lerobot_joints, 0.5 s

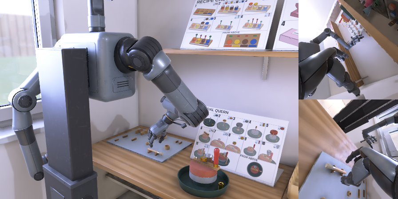R joints 29 30 -55 95 80 -78 -120, 406 0 83, 18 36 -91, -95 30 -7, 29, tips 17 15 123, 26 78 125, 6 44 75, -13 40 67. L joints -53 13 -20 63 -10 104 -91, 91 265 114, 88 34 32, -28 93 -22, 96, tips 17 13 122, 29 -106 123, 6 -107 125, -18 -107 121. Torso joints 851. Base. Camera -547 -792 614, 73 64 -23, 66 -75 0
{"right_j1.pos": 28.9, "right_j2.pos": 29.9, "right_j3.pos": -55.1, "right_j4.pos": 94.8, "right_j5.pos": 79.6, "right_j6.pos": -78.2, "right_j7.pos": -119.9, "right_grip.pos": 30, "right_thumb_x.pos": 17.0, "right_thumb_y.pos": 15.2, "right_thumb_z.pos": 123.5, "right_index_x.pos": 26.3, "right_index_y.pos": 77.6, "right_index_z.pos": 125.2, "right_middle_x.pos": 5.6, "right_middle_y.pos": 43.6, "right_middle_z.pos": 74.6, "right_ring_x.pos": -13.1, "right_ring_y.pos": 40.3, "right_ring_z.pos": 66.6, "left_j1.pos": -52.9, "left_j2.pos": 13.3, "left_j3.pos": -19.8, "left_j4.pos": 62.7, "left_j5.pos": -9.5, "left_j6.pos": 103.5, "left_j7.pos": -90.5, "left_grip.pos": 100, "left_thumb_x.pos": 16.8, "left_thumb_y.pos": 12.6, "left_thumb_z.pos": 122.0, "left_index_x.pos": 29.1, "left_index_y.pos": -106.0, "left_index_z.pos": 123.5, "left_middle_x.pos": 5.6, "left_middle_y.pos": -106.9, "left_middle_z.pos": 124.6, "left_ring_x.pos": -18.0, "left_ring_y.pos": -107.0, "left_ring_z.pos": 121.0, "t1.pos": 851.1, "forward.pos": 0.0, "left.pos": 0.0, "turn_left.pos": 0.0}

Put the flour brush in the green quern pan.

{"right_j1.pos": 31.6, "right_j2.pos": 25.5, "right_j3.pos": -58.3, "right_j4.pos": 90.1, "right_j5.pos": 78.2, "right_j6.pos": -77.7, "right_j7.pos": -128.7, "right_grip.pos": 30, "right_thumb_x.pos": 16.6, "right_thumb_y.pos": 14.6, "right_thumb_z.pos": 123.5, "right_index_x.pos": 26.7, "right_index_y.pos": 77.8, "right_index_z.pos": 125.1, "right_middle_x.pos": 5.6, "right_middle_y.pos": 44.0, "right_middle_z.pos": 74.4, "right_ring_x.pos": -13.1, "right_ring_y.pos": 40.3, "right_ring_z.pos": 67.0, "left_j1.pos": -52.8, "left_j2.pos": 13.3, "left_j3.pos": -19.8, "left_j4.pos": 62.7, "left_j5.pos": -9.5, "left_j6.pos": 103.5, "left_j7.pos": -90.6, "left_grip.pos": 100, "left_thumb_x.pos": 16.8, "left_thumb_y.pos": 12.6, "left_thumb_z.pos": 122.0, "left_index_x.pos": 29.1, "left_index_y.pos": -105.9, "left_index_z.pos": 123.5, "left_middle_x.pos": 5.6, "left_middle_y.pos": -106.9, "left_middle_z.pos": 124.6, "left_ring_x.pos": -18.0, "left_ring_y.pos": -107.0, "left_ring_z.pos": 121.0, "t1.pos": 851.1, "forward.pos": 0.0, "left.pos": 0.0, "turn_left.pos": 0.0}
